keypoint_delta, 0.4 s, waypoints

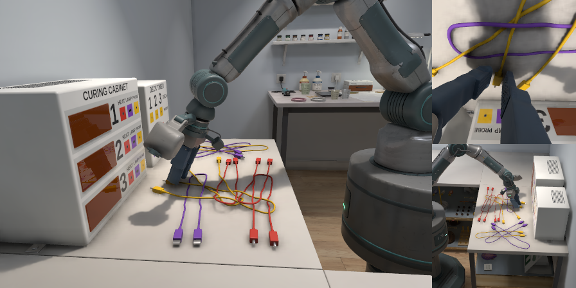R -115 291 650, -38 92 4, -34 -10 -94, 21. Base. Camera 314, -1 30 96, 100 3 0

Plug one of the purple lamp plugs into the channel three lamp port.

R490509504499500500499500500 B500500500
